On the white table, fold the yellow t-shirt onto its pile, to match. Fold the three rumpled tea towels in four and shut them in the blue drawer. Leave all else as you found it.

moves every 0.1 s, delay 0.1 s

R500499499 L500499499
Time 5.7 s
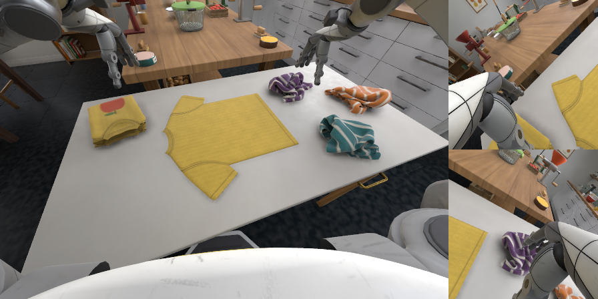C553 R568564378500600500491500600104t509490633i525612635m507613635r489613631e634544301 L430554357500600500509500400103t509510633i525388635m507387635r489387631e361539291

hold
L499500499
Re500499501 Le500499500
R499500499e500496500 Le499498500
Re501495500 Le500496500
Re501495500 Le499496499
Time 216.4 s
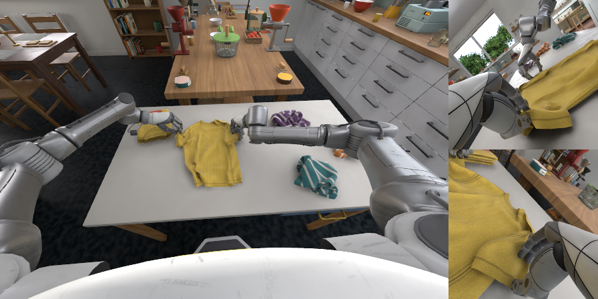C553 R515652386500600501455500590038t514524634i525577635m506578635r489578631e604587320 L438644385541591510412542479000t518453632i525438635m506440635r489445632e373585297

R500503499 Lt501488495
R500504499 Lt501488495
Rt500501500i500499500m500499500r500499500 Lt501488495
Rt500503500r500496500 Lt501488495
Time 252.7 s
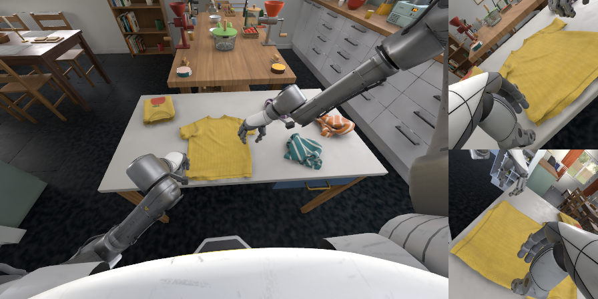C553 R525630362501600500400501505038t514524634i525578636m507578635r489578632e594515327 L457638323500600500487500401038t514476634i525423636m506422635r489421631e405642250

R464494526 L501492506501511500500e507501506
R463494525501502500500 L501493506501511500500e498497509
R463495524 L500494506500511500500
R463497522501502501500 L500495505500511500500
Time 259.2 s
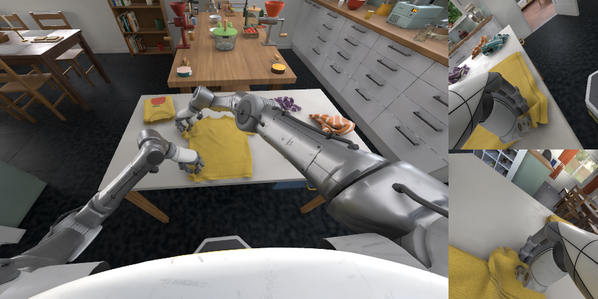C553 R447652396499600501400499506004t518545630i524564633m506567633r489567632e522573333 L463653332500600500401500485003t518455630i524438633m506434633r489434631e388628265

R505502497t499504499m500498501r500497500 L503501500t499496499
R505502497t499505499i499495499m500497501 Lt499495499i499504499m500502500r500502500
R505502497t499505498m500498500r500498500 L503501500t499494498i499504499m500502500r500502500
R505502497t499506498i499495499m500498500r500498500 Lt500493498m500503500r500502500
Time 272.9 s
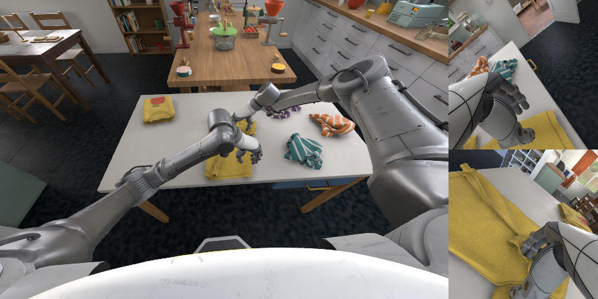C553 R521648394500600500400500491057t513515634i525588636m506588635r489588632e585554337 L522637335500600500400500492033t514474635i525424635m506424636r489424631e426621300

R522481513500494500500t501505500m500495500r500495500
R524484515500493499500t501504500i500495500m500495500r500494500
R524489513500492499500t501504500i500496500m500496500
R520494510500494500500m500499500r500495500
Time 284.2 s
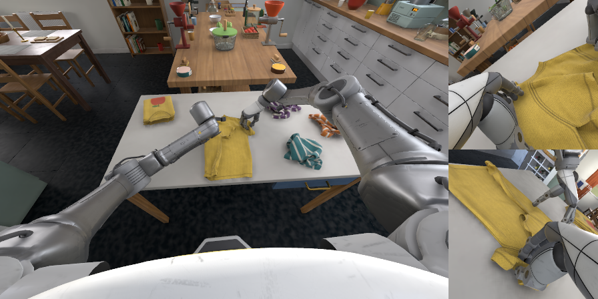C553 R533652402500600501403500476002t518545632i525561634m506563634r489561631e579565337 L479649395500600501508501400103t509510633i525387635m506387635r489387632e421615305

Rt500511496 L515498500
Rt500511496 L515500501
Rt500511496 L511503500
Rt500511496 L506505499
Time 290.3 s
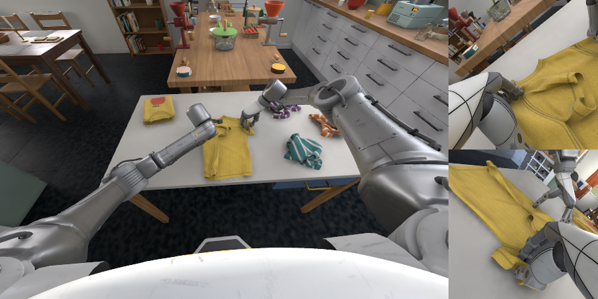C553 R533652402500600501403500476001t518545632i525562634m506563634r488560631e578565337 L475652395500600502503502400102t509506633i525387635m507387635r489387632e417616302

Rt500511496 L495500499
Rt500511496 L497500499
Rt500511496
Rt500511496i499493498
Rt500511496
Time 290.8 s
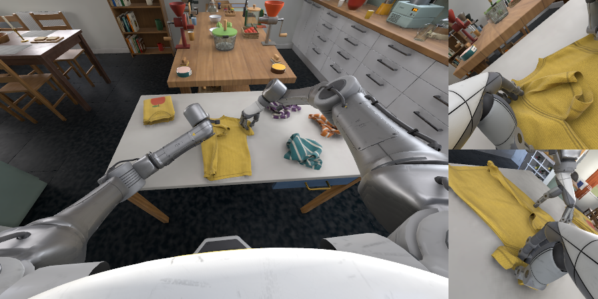C553 R533652402500600501403500476001t518545632i525561634m506564634r488560631e578565337 L473652395500600502501502400102t509506633i525387635m507387635r489387632e416616302

Rt500511496 L499499499m499500501
Rt500511496m500496499 L499492499
Rt501512496 L499482499499501500500t500499501i500502501m499501501
Rt501512496 L501476498498503500500t501494501i500506501m500504500r500503500
Rt501512495 L502476496499507500500t501492501i500510501m500508500r500507500
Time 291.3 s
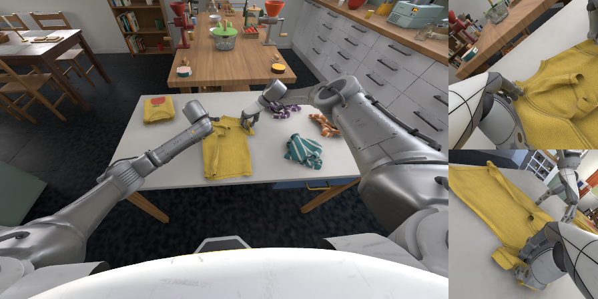C553 R533652402500600501403500476001t518545632i525561634m506563634r488560631e579565337 L473646394500600500500500400099t510504634i525390635m506388636r489388632e415614304

Rt501512495r500499500 L505480493499511500500t502490500i500511500m500510500r500510500
Rt501512495 L507485490500514500500t501492499i500510499m500511499r500511500
Rt501512496 L510489488500516500500t501492499i500510499m500511499r500510500
Rt501512496 L514491485500516500500t501492500i500510500m500511500r500510500
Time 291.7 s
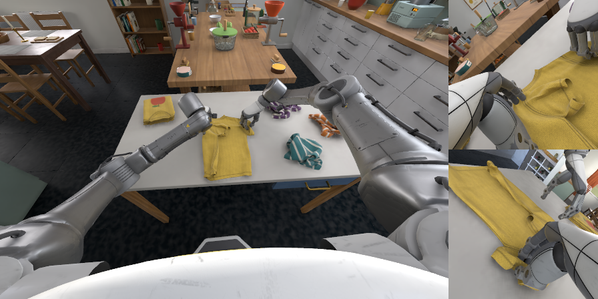C553 R533652402500600501403500476001t518545632i525561634m506563634r488559631e579565337 L476640391500600500483500401076t511494634i525403635m506400635r489399632e412612304

Rt501512496 L517491483500516500500t501491500i500510500m500511500r500511500
Rt501512495i499493498m500496499 L518492481499516500500t501496500i500506500m500511500r500511500
Rt501512495 L519493480499516500500t500497500i500505500m500505500r500504500
Rt501512495 L521494479500516499500t500497500i500503500m500504500r500504500
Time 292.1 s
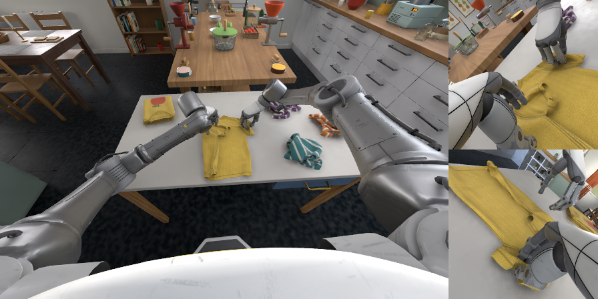C553 R533652402500600501403500476001t518545633i525561634m507563634r488559631e579565337 L484636383499600500458500409055t513485634i525414635m506415635r489413632e409610305

Rt501513495 L522495478500516499500t500501500i500500501m501500500
Rt501513495i499493497 L522496477499516500500t500493500i500504500m500503500e499495504
Rt501513495 L521497477499516500500t500499500i500501500m500501500e499494504
Rt501513495 L520498477499516499500t500496500i500503500r500503500
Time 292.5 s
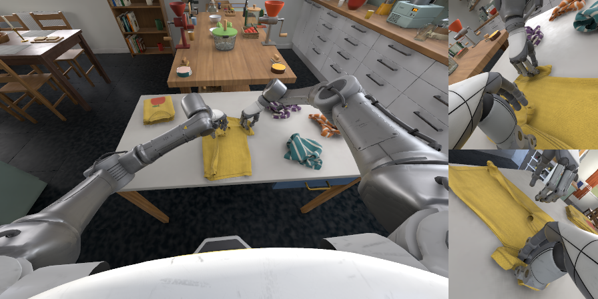C553 R533652402500600501403500476001t518545633i525561634m507563634r488559631e579565337 L494635374499600500437500422048t513481634i525417635m506417635r489415632e408609306

Rt501513495 L519499478500516499500t500492499i500505500m500504500r500506500
Rt501513495 L518500478500516500500t500497500i500504500m500503500r500504500
Rt501513495 L518500478499516500500t501496500i500506500m500505500r500505500
Rt501513495 L518501478499516500500t500498500m500505500r500504500
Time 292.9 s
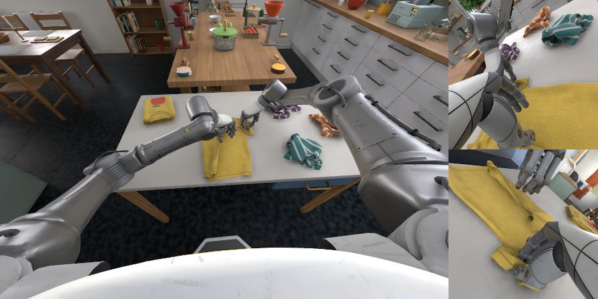C553 R533652402500600501403500476001t518545633i525561634m507563634r488559631e579566337 L502635364500600500420500439040t514477634i525422636m506420635r489420632e409608306

Rt501513495 L518503477500516499500t500497500m500501500
Rt501513495 L518503476500516499500t501489498i499506498m500503499
Rt501513495 L518504475499516500500t500499500i500500499m500501500
Rt501513495 L518505474499516500500t500497500i500502500m500502500
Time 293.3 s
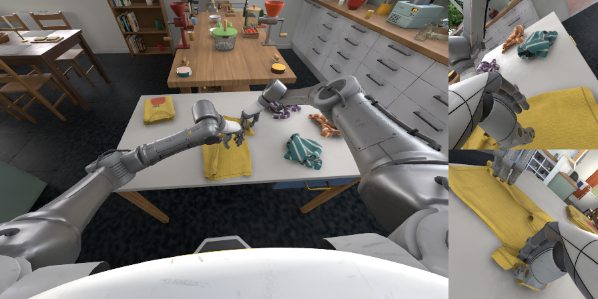C553 R533652402500600501403500476001t518545633i525561634m507563634r488559631e579566337 L509636356500600500410500457029t515470633i524427635m506423635r489424632e410608307

Rt501513495 L518506474500516500500t499505501i501497501
Rt501513495 L518507473500516500500
Rt501513495 L517507475499515499500
Rt501513495 L516507477499514499500t500501500i500499500
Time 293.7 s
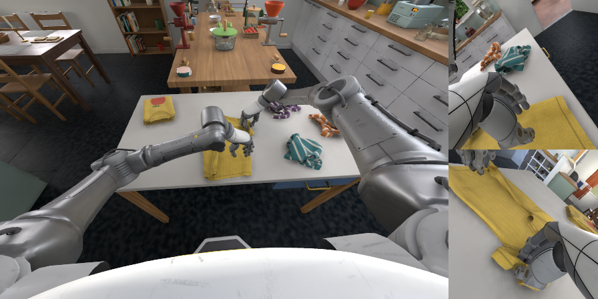C553 R533652402500600501403500476001t518545633i525561634m507563634r488559631e579566337 L517639344500600500402500480033t515474634i525425635m506424635r489424632e413608308

Rt501513495 L513506480500511500500
Rt501513495 L510505484500508500500
Rt501513495 L506503491500505500500
Rt501513495 L502501496
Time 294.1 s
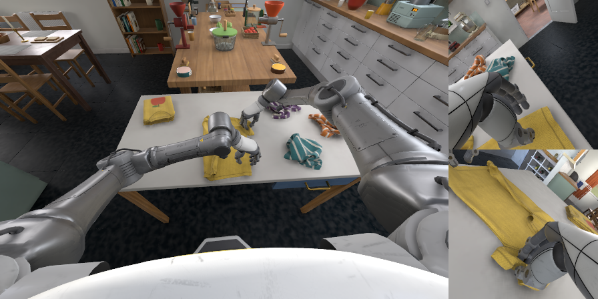C553 R533652402500600501403500476001t518545633i525561634m507563634r488559631e578566337 L522642337500600500400500496033t515474634i525424635m506425635r489424632e416608309

Rt501513495
Rt501513495
Rt501513495
Rt501513495
Rt501513495
Rt501513495 L500502499m500499500r500501500
Rt501513495 L501511499499502499500t500495499i499503500m500501500
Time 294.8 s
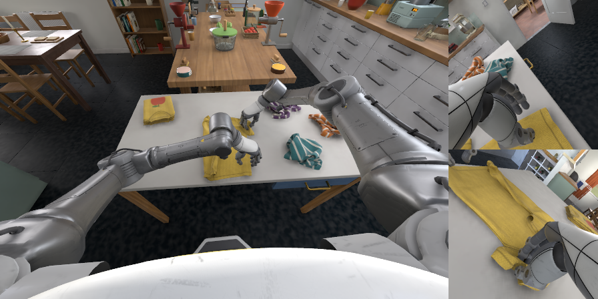C553 R533652402500600501403500476001t518545633i525561634m507563634r488559631e578566337 L522642337500600500400500496033t515474634i525424635m506424635r489424632e416608309

Rt501513495 L502518499499503499500t500499500i500501500
Rt501513495 L502521500500503500500t500494499i500503499
Rt501513495 L501518500501503500500t500502500i500499500
Rt501513495 L500510499
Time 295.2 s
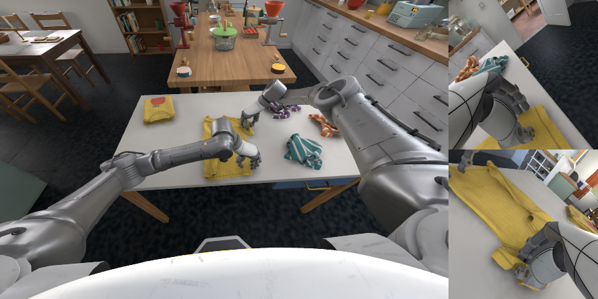C553 R533652402500600501403500476001t518545633i525561634m507563634r488559631e578566337 L523651337500600500400500501028t515470633i525427635m506425635r489425632e418611308

Rt501513495 Lt499503501
Rt501513495 Lt500502501
Rt501513495 Lt500495500i500503500m500501500r500504500
Rt501513495 L500500500t501489498i500506499m500503500r500506500
Rt501513495 L500501500t501488497i500507498m500504499
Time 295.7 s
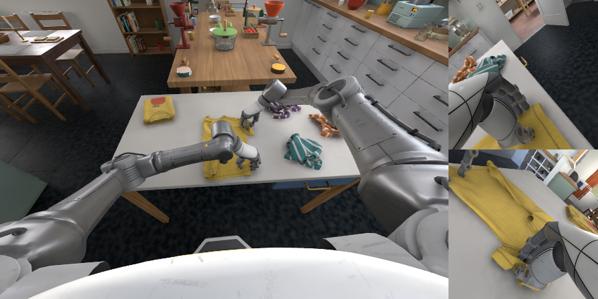C553 R533652402500600501403500476001t518545633i525561634m507563634r488559631e578566337 L523652337500600500400500501025t515469634i525428635m506427635r489428632e418611307

Rt501513495 Lt500494499i500504500m500503500r500504500
Rt501513495 L499501499t499501500i500500501r500503500
Rt501513495 Lt499504502
Rt501513495 L499501499m500501500r500503500
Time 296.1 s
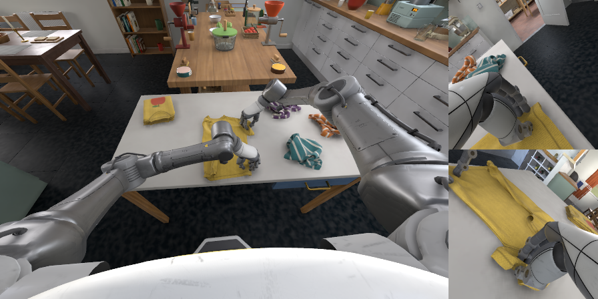C553 R533652402500600501403500476001t518545633i525561634m507563634r488559631e578566337 L523652337500600500400500501018t516465633i525431635m506429635r489432632e418611307

Rt501513495 Lt499502501
Rt501513495 L499501499t499502500i500499500m500500501r500499500
Rt501513495 L498501499r500496500
Rt501513495 L497502499r500495500
Rt501513495 L497502499t500500501i500501500m500502500r500499500
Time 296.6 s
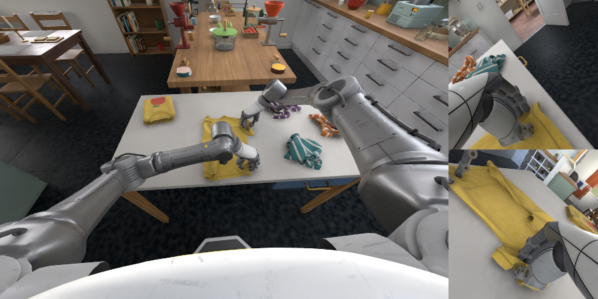C553 R533652402500600501403500476001t518545633i525561634m507563634r488559631e578566337 L523652337501600500400501501020t516467633i525430635m506430635r489431632e417611307

Rt501513495 L497502500t500497500m500501500r500504500
Rt501513495 L497502500t501490498i500506499m500503499
Rt501513495 L497502499t501484495i499510497m500505498r500505500
Rt501513495 L497502499t501485495m500505498
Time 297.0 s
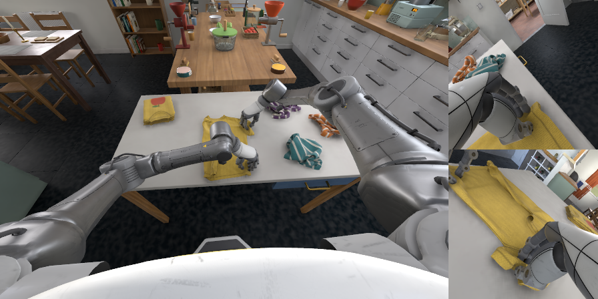C553 R533652402500600501403500476001t518545633i525561634m507563634r488559631e578566337 L522653337501600500400501501007t517458632i524436634m506433634r489435632e416611307

Rt501513495 L497501499t500490496i499506498m500504499
Rt501513495 Lt499494498m500503500r500502499
Rt501513495 L498501500t499494498
Rt501513495 L497502500t499494498i500505499
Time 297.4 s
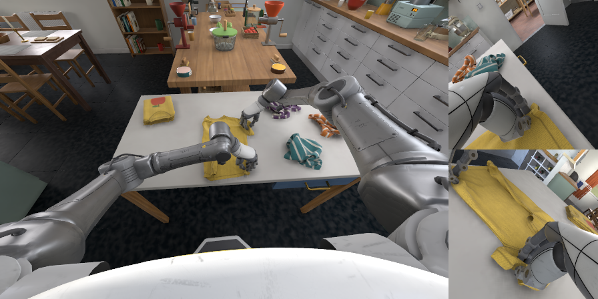C553 R533652402500600501403500476001t518545633i525561634m507563634r488559631e578566337 L522653337501600500400501501001t518454631i524438633m506436634r489437631e416612306

Rt501513495 Lt500493498i500506499m500503500r500501500
Rt501513495 L497502499t500493498r500501500
Rt501513495 Lt500492497i499506498r500502500
Rt501513495 Lt500491497i499507498m500504499r500502500
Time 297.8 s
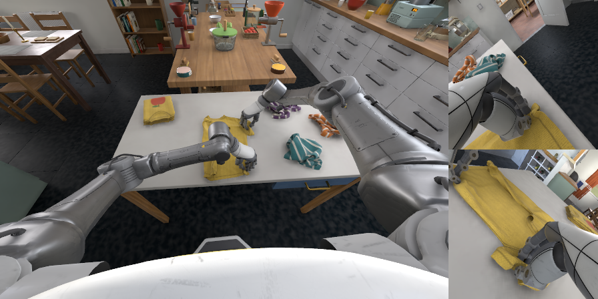C553 R533652402500600501403500476001t518545633i525561634m507563634r488559631e578566337 L521653337501600500400501501000t518454631i525438634m506437634r489438631e415612306

Rt501513495 Lt500491497
Rt501513495 Lt500491497r500501500
Rt501513495 Lt500490497i499508498r500501500
Rt501513495 Lt500490496m500504499r500502500
R499502497t501513495 L498502500t500490496
R499496497499501498500t501513495 L498499500500499500500t500489496i499508497m500505499
R497489498499503497500t501513495 L497496499500499499500t500489496r500501500
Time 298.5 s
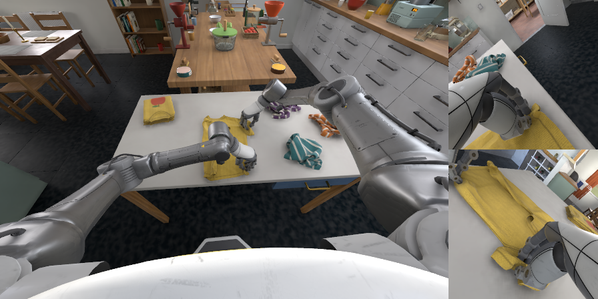C553 R533652402500600501403501476001t518545633i525561634m507563634r488559631e578566337 L521652337501600500400501501000t518454632i524439635m507438634r489442631e415611306

R494481498500504497500t501513495 L497491499500498497500t500489496i499509497
R492475498501505497500t501512495 L496488498500498497500t500489495r500501500
R490475497500505496500t501512495 L496488497500497497500t501489495m500504498
R489478497500505496500t501512495 L496489498500497497500t501488495r500501500
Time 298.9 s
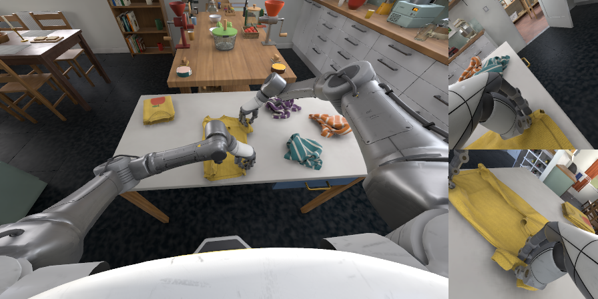C553 R530643402506600500402506483001t518545632i525561634m507563635r488559631e580554338 L520648336505600500400505497000t518454632i525439635m507440635r489443631e412612305

R486480498500503496500t501512495 L495490499500499496500t501488496
R483481498500501496500t501512495 L493491499501500496500t501488496
R480482497500500496500t501512495 L492491499501500496500t501488496i498509497
R478484497500500497500t501512495 L492492498500500496500t501488496m499504499r500501500
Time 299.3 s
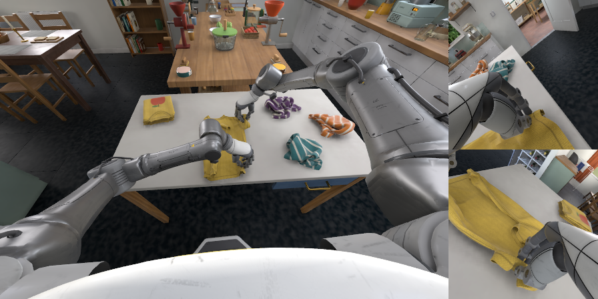C553 R523636401512599500402512486001t518545632i525561634m507563635r488559631e577546339 L518644336511599501401511496000t518453632i525439635m507440634r489443631e408612303

R477488497500500497500t501512495 L492495498500500496500t501488495
R477492497501500496500t501512495e480500504 L492497498500500496500t501488495i499510496m499505498
R476495497501500496500t501512495e479503504 L492497499500500496500t501487495r500501500
R475496497500500496500t501512495 L491497499500500496500t501487495
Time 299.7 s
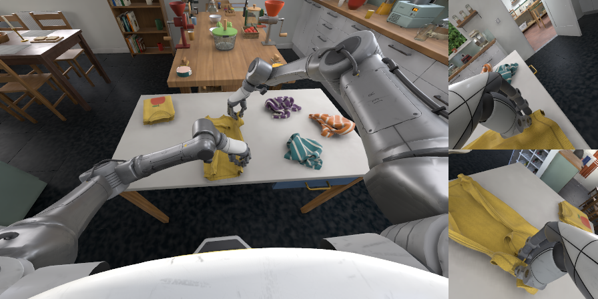C553 R515632401517599501402517486001t518545632i525561634m507563635r488559631e572543340 L515642336516599501401516496000t518453633i525439635m506441635r489444631e405612301

R474497497500500496500t501512495 L491498498500500496500t501487495
R474499496501499496500t501512495 L491500497500500496500t501488495
R475500497501499496500t501512495 L491500499501500496500t501488495
R476503497501500496500t501512495 L491502499501500496500t501488495
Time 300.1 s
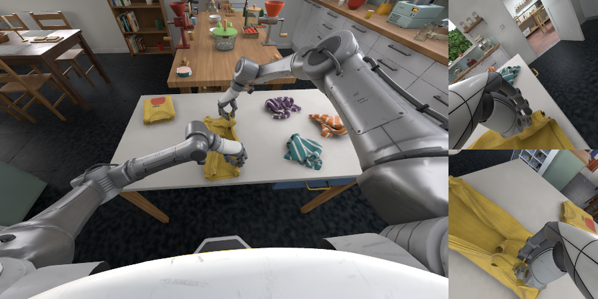C553 R503632400523597501404523485001t518545632i525561634m507563635r488559631e560543341 L511643336523597501403523496000t518453633i526440635m506441634r489445631e399614296

R477508497501500496500t501512495e475518501 L491504498500500496500t501488495
R478511497501500496500t501512495 L492505498500500496500t501488495
R481514497501500496500t501512496i498492498 L494506498500500496500t501488495
R483514497501500496500t501512496 L495506499500500496500t501488495
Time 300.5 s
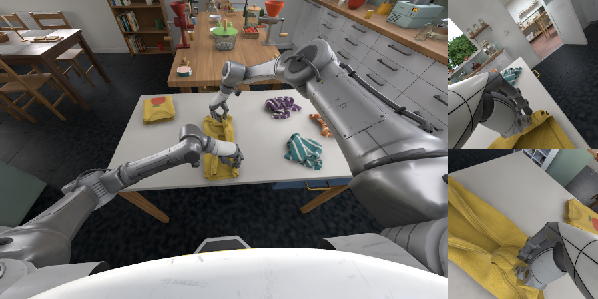C553 R494636399529596502405529485001t518545632i525561634m507563635r488559631e550549341 L508645335528596501404529496000t518453633i526440635m506441634r489445631e395615292

R486517497501500496500t501512495e477527497 L495507499501500496500t501488495
R489519497501500496500t501513495i499491497m500495498r500499500e478531497 L496508499501500496500t501488495
R492519497501500496500t501514495 L497509498500500496500t501488495
R493517497500500497500t501514495 L498509499500500497500t501488495
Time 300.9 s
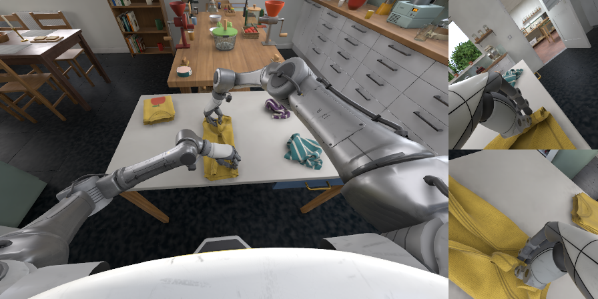C553 R490644399534594502407534486001t518545633i525561635m507562635r488558631e543556340 L506647335534594502406534497000t518453633i526440635m506441634r489445631e393616289

R496514498500500498500t501514495 L499507499500500497500t501488495
R499510498501500498500t501514495r500499500 L499504499t501488495
R501505498t501514494 Lt501488495
Rt501514494m499495498 Lt501488495
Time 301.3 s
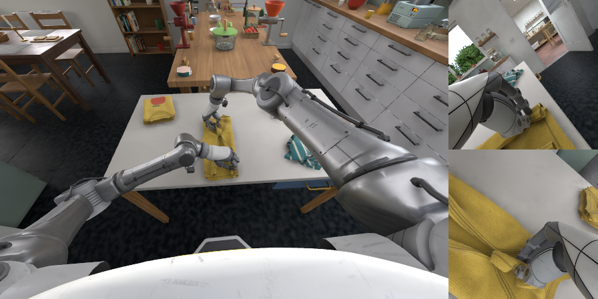C553 R488649399538593502408538486001t518545633i525561635m507562635r488557631e537564338 L506650335537593502407537496000t518453633i526440635m506441634r489445631e392618287

Rt501514494 L501500498t501488495
Rt501514494 Lt501488495
Rt501514495 Lt501488495
Rt501514495 Lt501488495
R502498497t501514495 L502499499t501488495
Rt501514494 Lt501488495
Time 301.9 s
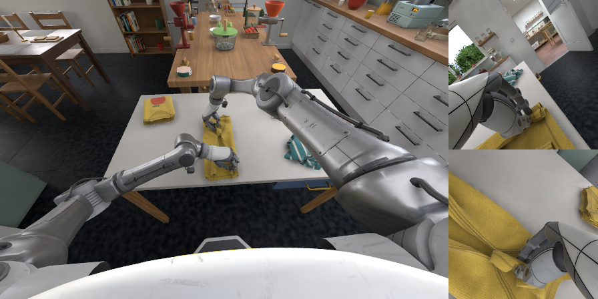C553 R488649399538593502408538486000t518545633i525561635m506562635r488557631e537564338 L506650335537593502407537496000t518453633i526440635m506441634r489445631e392618287

Rt501514494m500495498 Lt501488495
Rt501514494 Lt501488495
Rt501514494 Lt501488495
Rt501514494 Lt501488495
Rt501514494 Lt501488495
R502499498500500502500t501514494 L501499499500500502500t501488495
R503498498500500505500t501514494 L502499499500500505500t501488495
R504498498500501508500t501514494e517506502 L502498499500500508500t501488495
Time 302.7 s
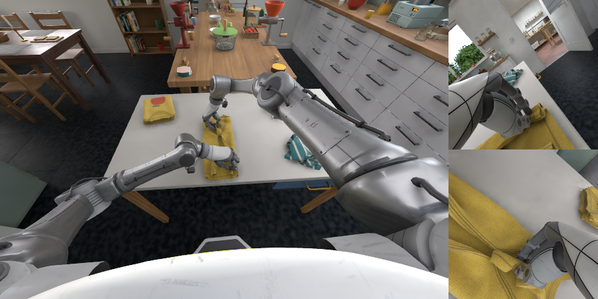C553 R488649399536593502408536486000t518545633i525561635m506562635r488557631e540563339 L506650335535594502406535496000t518453633i526440635m506441634r489445631e393617288

R504497498499501511500t501514494e521507501 L502498499500500511500t501488495
R503497498499501513500t501511496i499493498m500497499r500501500e524508500 L502498499500500512500t500491496i498508497m500502499r500498500
R502497498499501514500t499500499i499500499m500502500r500507500 L502498499500500513500t499501499i499501499m501497500r500492501
R500497498499501514500t498489501i500507500m500507500r500512500 L499498499499500514500t498512501i499493500m501491501r500488500
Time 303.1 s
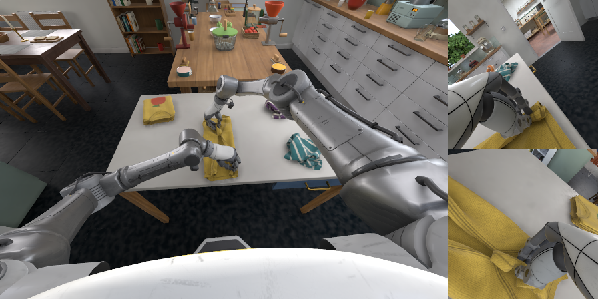C553 R488649399520598501403520487001t518545633i525561635m506562635r488558631e550564340 L506650335520598502402520496000t518453633i525440635m506441634r489444631e396614294

R497497498499502514500t498489501m500505500r500506500 L496498498499500514500t498512502i500493501m501492501
R493498498500502512500i500503501m500501501r500503500 L493498498500500511500t498509502i500496501m500497501r500496500
R490499497500501508500t499495501i500503501m500502501r500503500 L490499498500500507500t499506501i500497500m500497500r500496500
R486498496t499494500i500505500m500505500r500507500 L486499498499500504500t499506500i500495500m500494500r500494500
